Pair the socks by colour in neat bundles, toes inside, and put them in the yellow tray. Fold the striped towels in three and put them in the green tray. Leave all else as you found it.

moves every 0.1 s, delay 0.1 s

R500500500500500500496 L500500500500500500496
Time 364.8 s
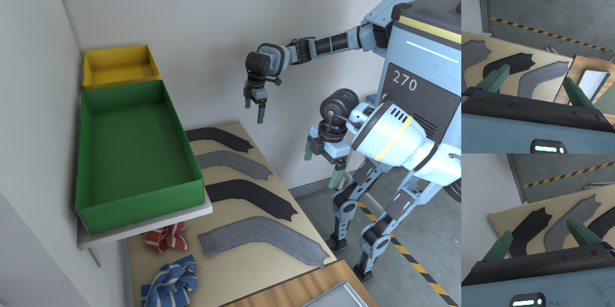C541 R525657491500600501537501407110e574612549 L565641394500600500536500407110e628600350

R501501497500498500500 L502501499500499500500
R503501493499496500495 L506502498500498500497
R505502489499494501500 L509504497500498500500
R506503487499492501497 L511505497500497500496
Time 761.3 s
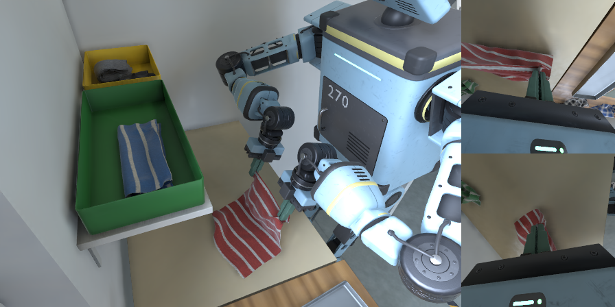C541 R523669415474596490592528527002e502609489 L540667372474596489537499407002e589615308

R519522507502500494500 L519521507502500494500
R518520506502500495500 L518520507502500495500
R518520506502500495500 L518520506502500495500
R519520507502500495500 L519520506502500495500
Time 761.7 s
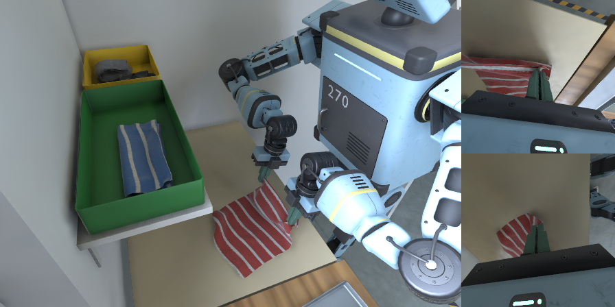C541 R532678418482598493594519528002e505615489 L548677375482598493537500407002e592620309

R519520507502500495500 L519520507502500495500
R518521507502500495500e505511500 L518520507502500495500e505508502
R517520506501500495500 L517519506502500495500e504507502
R514516505501500496500 L515516505501500496500
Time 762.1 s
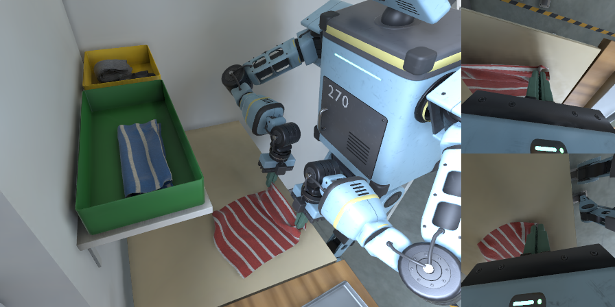C541 R540688422490599496595511528002e508621490 L556686378490599496537500407002e595624310

R511511504501500497500 L511512504501500498500
R507508502 L507508503501500499500
R503504501
L501501500
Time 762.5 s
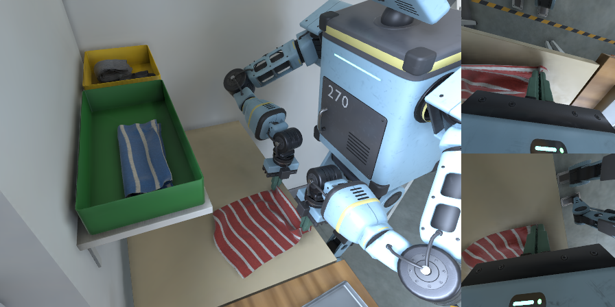C541 R544692423493600497596507529002e509623490 L561691380493600497537500407002e596626311

hold
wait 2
R502501501501500499500 L503500501500500499500
R503501501501500498500 L507501502500499498500
R505502501501500498500 L510502503500499498500
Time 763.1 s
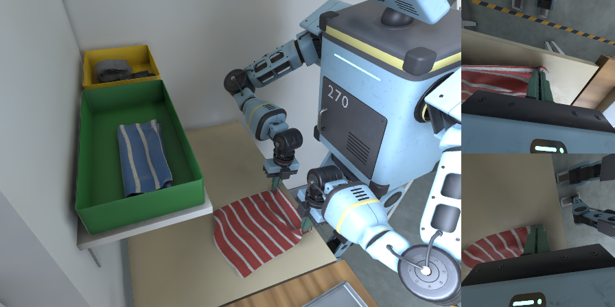C541 R545693423494600498596506529002e509623490 L561691380494600497537500407002e597627311

R505502502501500498500 L510502503501500498500
R505502502 L508501502
R503501502500500499510 L506501501500500499511
R504500502500500499509 L505501498500500499500
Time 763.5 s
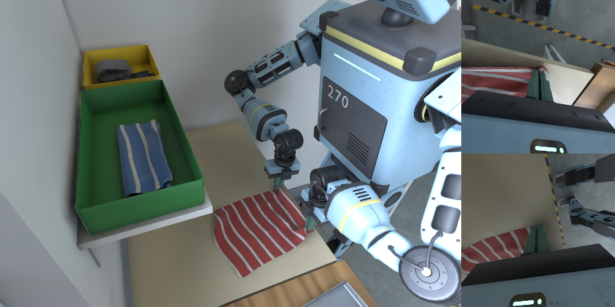C541 R547693424496600499596504529003e510624490 L565692381496600498537500407003e598628311

R504499502500500500512 L504500496500500500517
R505499501500500500500 L504499494500500500500
R506498501500500500514 L504499492
R504495502 L503495491
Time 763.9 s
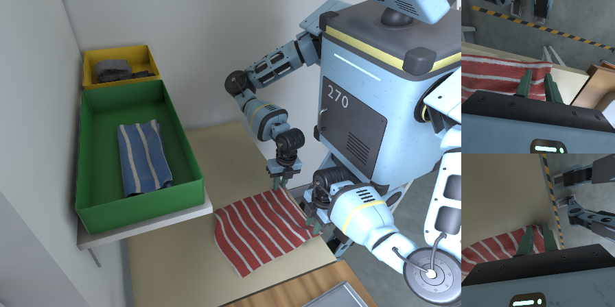C541 R549693425497600499596503529026e510625490 L567692379497600498537500407026e601627309

R502491501500500500504 L503491491500500500504
R501487500 L502488492
R500485500 L500486493500501500500
R496485499500499500500 L496485494500507500500e495487494
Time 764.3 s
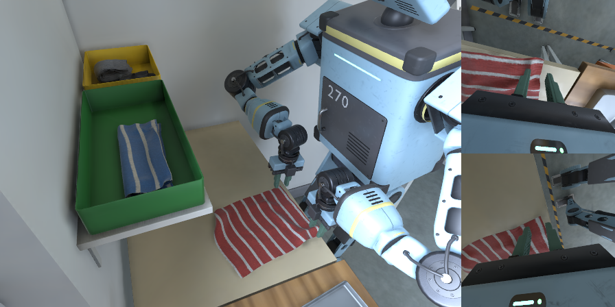C541 R550688425497600498596503529030e509623490 L568687376497600498537500407030e603623306

R493485497 L492485496499514500500e489486495
R491488496500499500500 L490488497499518500500e489488497
R491491496 L491491498499519500500e491489498
R491493496500498501500 L491492498499518500500e491489498
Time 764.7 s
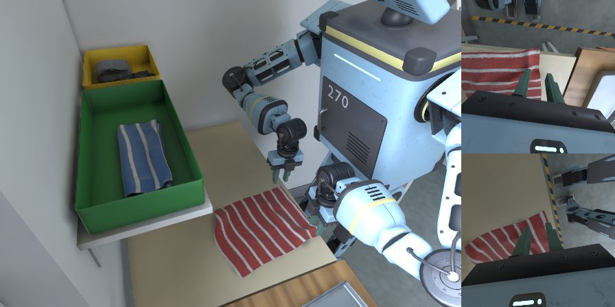C541 R546683424497600498595504530030e507619490 L565682374496600498516499401030e598618304

R491493496 L491493498499518500500
R491494496500499500500 L491495497499518500500
R490495496500499500503 L491495497500518500500
R491497496500498501500 L491496498500518500500
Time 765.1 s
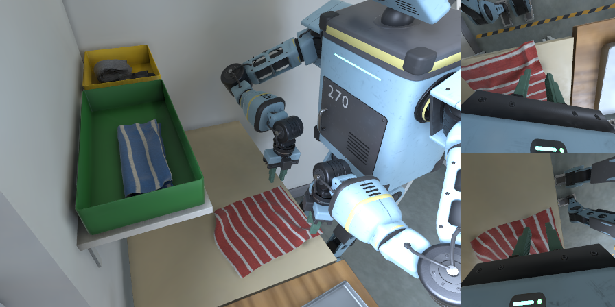C541 R542680422496600498595504532030e506617489 L561679373495600498488497401030e595613303

R492497496 L491497498499518500500
R492498496500499500500 L492498498499517499500
R492500496500499499500 L492500498500517499500
R493501496 L492501499500517499500
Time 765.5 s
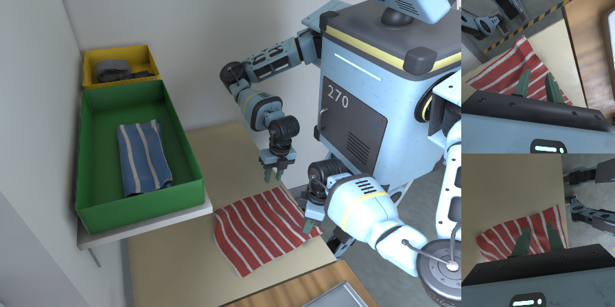C541 R539679420496600498594505534033e505615489 L557677372496600498462496408030e593611303

R493500497500500499500 L492500499500516499500
R493500497500499499500 L492500499500516499500e493492500
R493501496501499499500 L492501499500517499500e493491500
R493501496501499499500 L492501499500518499500e494493501
